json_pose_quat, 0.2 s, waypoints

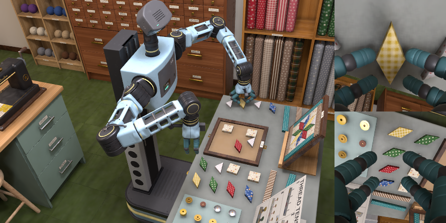R 350 -336 262, 0 0 -100, -27 96 0, 30, tips 19 -23 131, 19 23 131, -19 23 131, -19 -23 131. L 417 282 16, 0 0 -100, -92 -40 0, 29, tips 19 23 109, 19 -22 109, -19 -22 109, -19 23 109. Base. Camera 704 -1212 1250, -35 68 -64, 92 38 -10
{"right": {"position": [0.350, -0.336, 0.262], "rotation": [0.000, -0.134, 0.991, 0.001], "gripper": 0.030, "thumb": [0.019, -0.023, 0.131], "index": [0.019, 0.023, 0.131], "middle": [-0.019, 0.023, 0.131], "ring": [-0.019, -0.023, 0.131]}, "left": {"position": [0.417, 0.282, 0.016], "rotation": [0.002, 0.836, -0.549, -0.001], "gripper": 0.029, "thumb": [0.019, 0.023, 0.109], "index": [0.019, -0.022, 0.109], "middle": [-0.019, -0.022, 0.109], "ring": [-0.019, 0.023, 0.109]}, "base": [0.000, 0.000, 0.000]}

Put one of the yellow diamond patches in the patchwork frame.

{"right": {"thumb": [0.019, -0.024, 0.132]}, "left": {"position": [0.417, 0.282, 0.003], "rotation": [0.001, 0.836, -0.549, 0.000], "index": [0.019, -0.023, 0.109]}}
